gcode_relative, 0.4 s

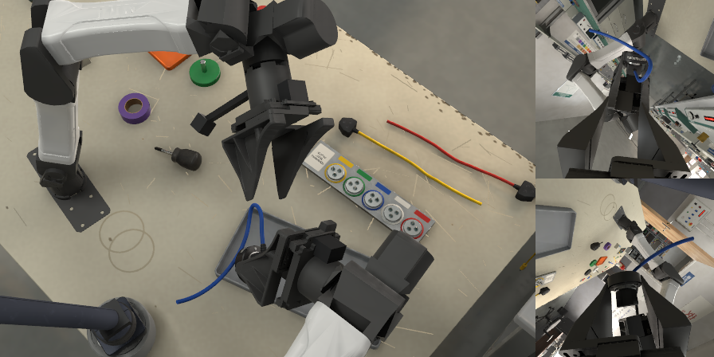R 198 -112 237, -15 93 -34, -78 10 62, 49. L 255 -60 311, -44 -85 -28, 78 -21 -59, 50. Camera 64 -371 1068, 24 38 -89, 80 -60 -4

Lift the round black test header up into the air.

T1 G91 G1 X-0.2 Y-0.5 Z0.7 A0.4 B-0.1 C0.1 S38.7
T2 G91 G1 X-19.2 Y-22.6 Z-22.8 A0.2 B1.8 C-3.2 S50.0
